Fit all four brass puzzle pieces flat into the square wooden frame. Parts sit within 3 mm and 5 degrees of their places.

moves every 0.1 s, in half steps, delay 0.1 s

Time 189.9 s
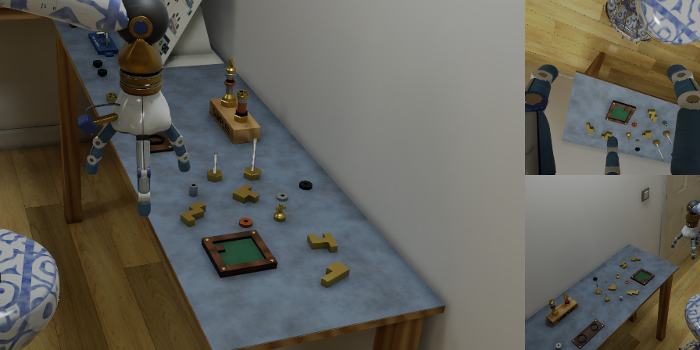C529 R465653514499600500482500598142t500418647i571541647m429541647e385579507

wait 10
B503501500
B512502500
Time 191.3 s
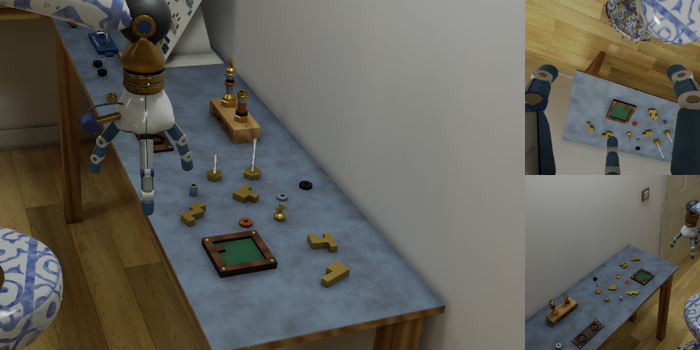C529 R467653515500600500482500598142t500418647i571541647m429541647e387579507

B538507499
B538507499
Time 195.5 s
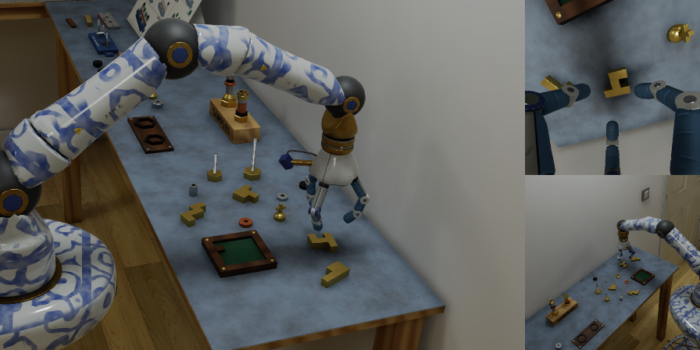C529 R547702572500600499550501587062t500461641i534519641m466519641e473614550

R513534510500504498500
R505518505500502498500
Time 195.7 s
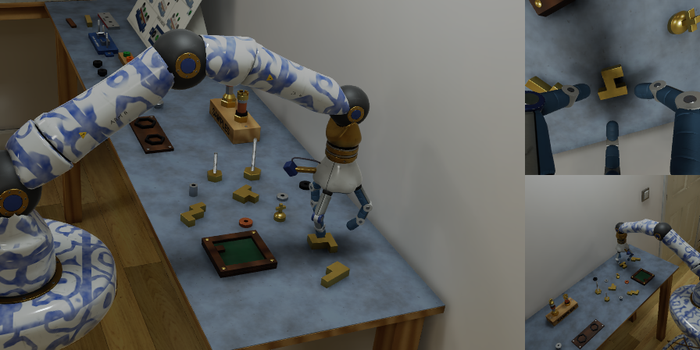C529 R550708574499600500552501585062t500461641i534519641m466519641e476618551

hold
hold
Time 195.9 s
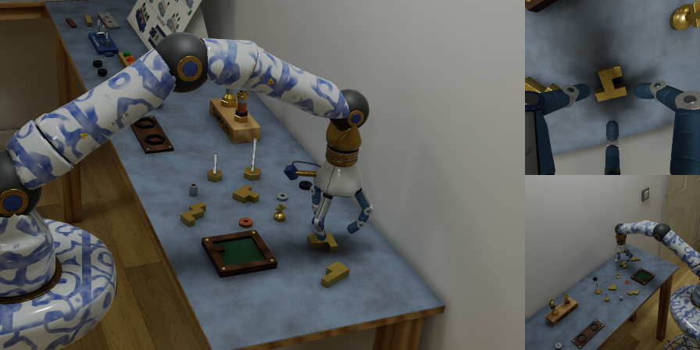C529 R550710575500600500552500585062t500461641i534519641m466519641e477620552

hold
hold
R502508500t500502498i497499497m503499497
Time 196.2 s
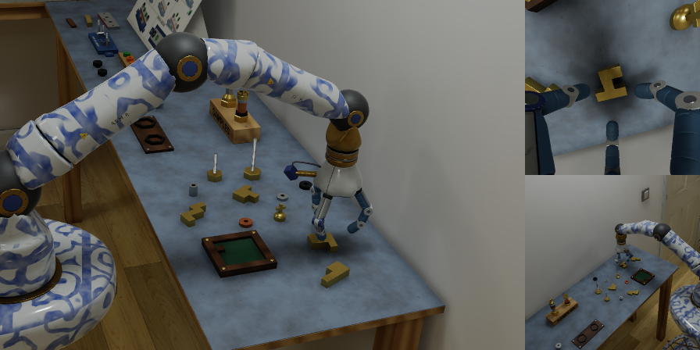C529 R550710575500600500552500585062t500461641i534519641m466519641e477620552

R502516500t500505494i496498494m504498494
R504524500500502500500i496498494m504498494
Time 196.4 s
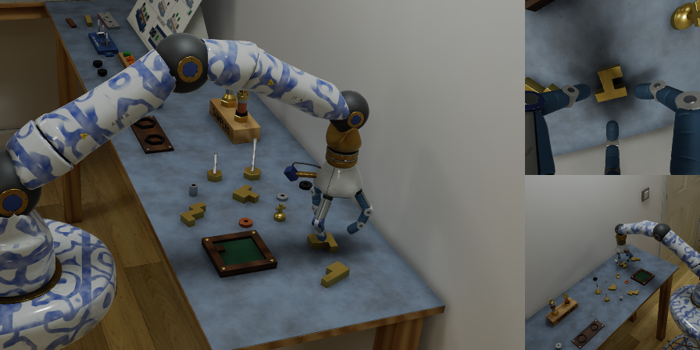C529 R550711575500600500552500585059t500462639i532519639m468519639e477620552

R504528500i496498495m504498495
R502528500t500501499i496497497m504497497
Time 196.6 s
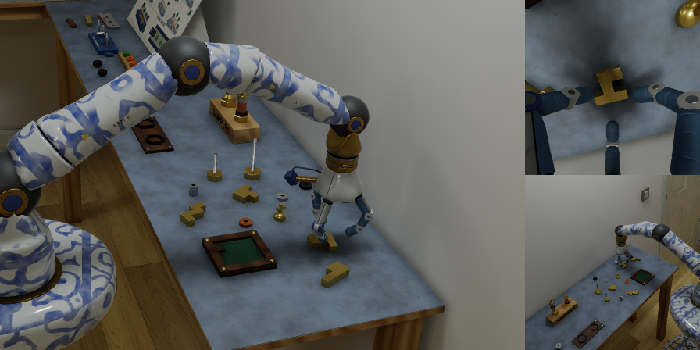C529 R551713575500600500553500585052t500466635i529517635m471517635e478621552

R500526500t500501499i496497498m504497498
R500518500t500502498i496498499m504498499
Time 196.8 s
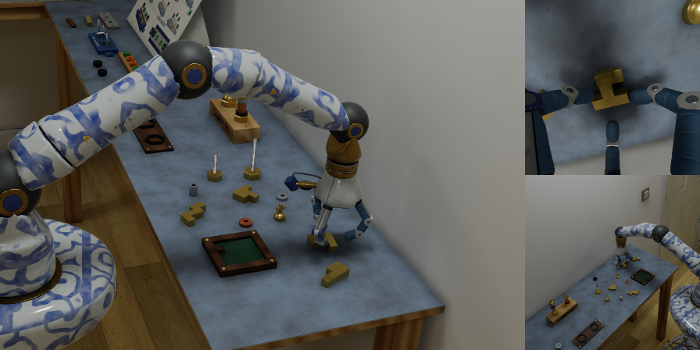C529 R551716575500600500553500585048t500466635i527516633m473516633e479623553

R500508500t500503498i495497499m505497499
R500502500t500504499m505498500
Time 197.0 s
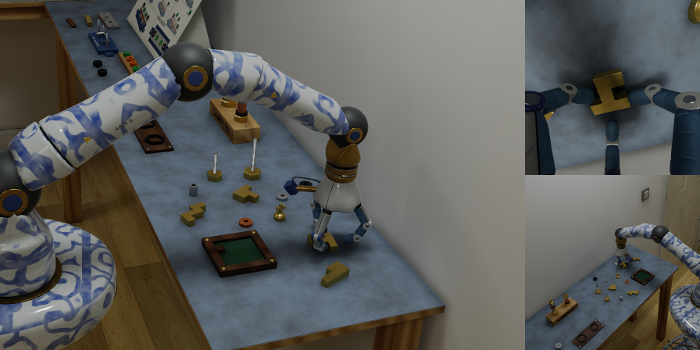C529 R551718575500600500553500585044t500467633i525514633m475514633e479624553

Rt500504500i501500500m504497500
Rt500503500i502501500m504498500
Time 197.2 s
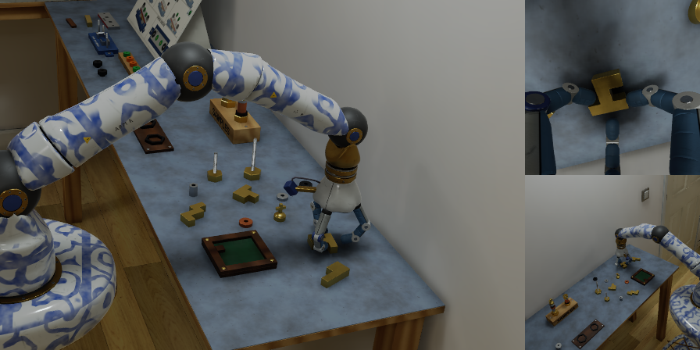C529 R551718575500600500553500585039t500470633i523513632m478513633e479624553

R500500500t500503500m504497500
Rt500506500m504498500
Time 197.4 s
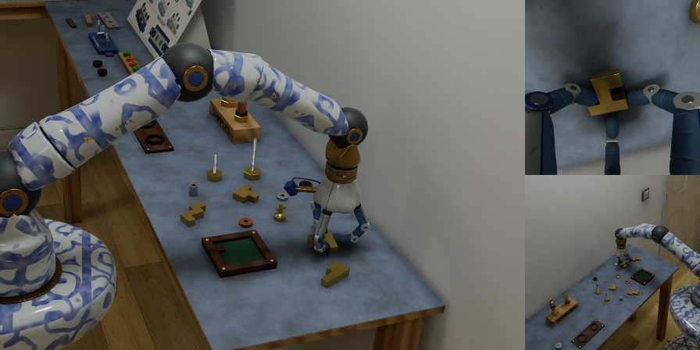C529 R551718575500600500553500585037t500472633i525514633m480511633e479624553

Rm504498500
Rt500499500m504498500
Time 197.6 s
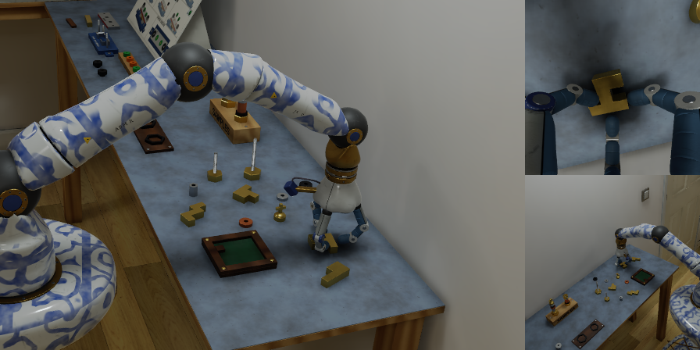C529 R551718575500600500553500585034t500474633i525514633m482510633e479624553

Rm504497500
Rm504497500
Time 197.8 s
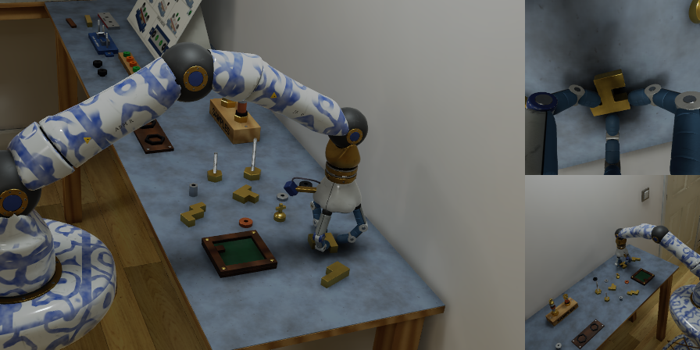C529 R551718575500600500553500585032t500474633i525515633m485509633e479624553

Rm504497500
Rm505498500
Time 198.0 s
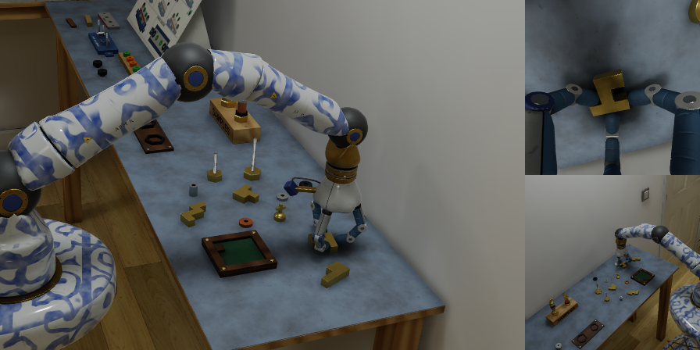C529 R551718575500600500553500585032t500472633i525515633m487507633e479624553

Rm505498500
Rt500504499i497498499m503499498
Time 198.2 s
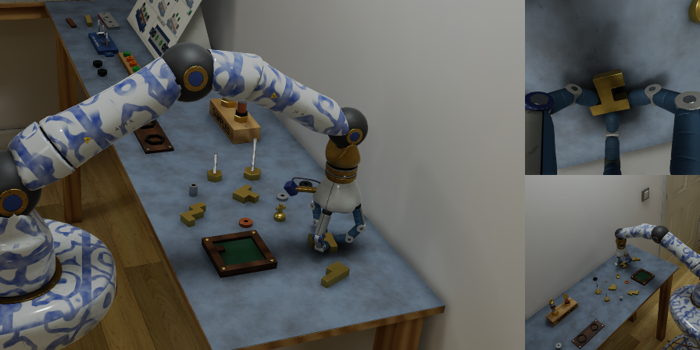C529 R551718575500600500553500585030t500472633i525515633m489506633e479624553

Rt500508497i491495496m506496494
Rt500511495i488493493m509494491
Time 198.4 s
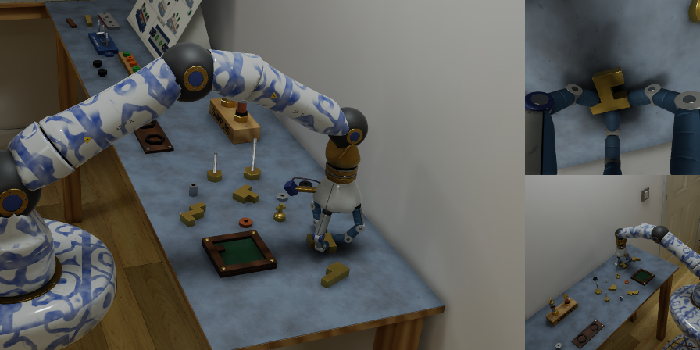C529 R551718575500600500553500585027t500474633i525514632m491506632e479624553

Ri489494494
R500496500t500507497i492495496m508495494
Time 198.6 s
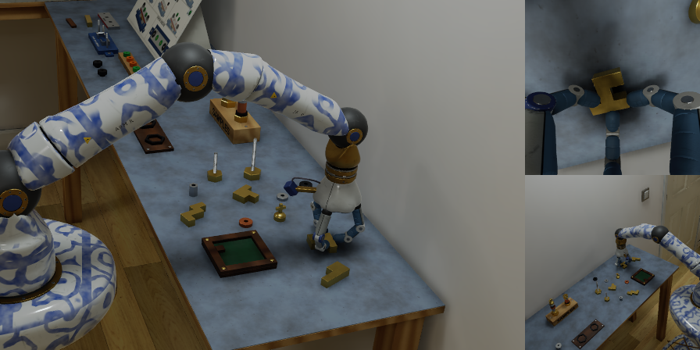C529 R551718575500600500553500585026t500475632i523514632m491506632e479624553

R500484500
R496470500500496500500e489486505
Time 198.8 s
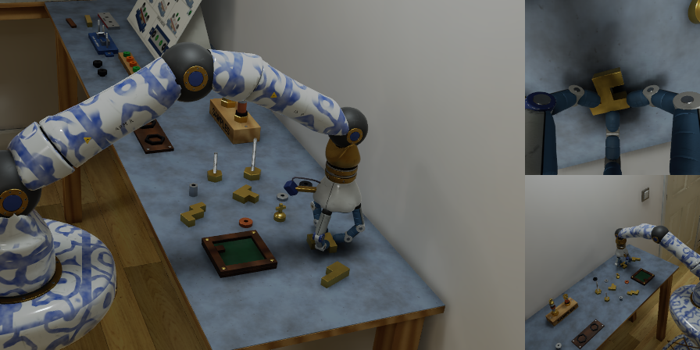C529 R551718575500600500553500585026t500475633i523514632m491506632e479624553

R480458498500480500500t500507495i491495495m508495493
R462454495500462500500t500507496i492495496m507495494
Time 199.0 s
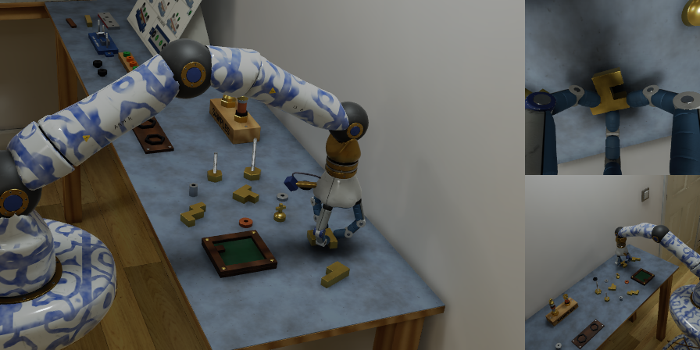C529 R550714575500600500551500586026t500475633i523514632m491506632e478623553

R445466491500446500500t500508495i490494495m509495493
R435482490500434500500t500509495i489494494m510494492
